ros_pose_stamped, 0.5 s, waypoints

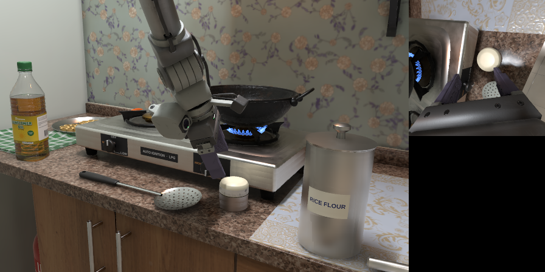R 690 77 941, 46 -13 -88, -84 -38 -38, 75. Camera 16 -292 1201, 83 50 -26, 52 -85 2
pose: {position: {x: 0.6896, y: 0.0769, z: 0.9406}, orientation: {x: -0.798, y: 0.551, z: -0.232, w: 0.077}}
gripper: {position: 0.0746}

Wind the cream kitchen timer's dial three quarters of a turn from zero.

pose: {position: {x: 0.6907, y: 0.0399, z: 0.9445}, orientation: {x: -0.948, y: 0.318, z: -0.011, w: 0.004}}
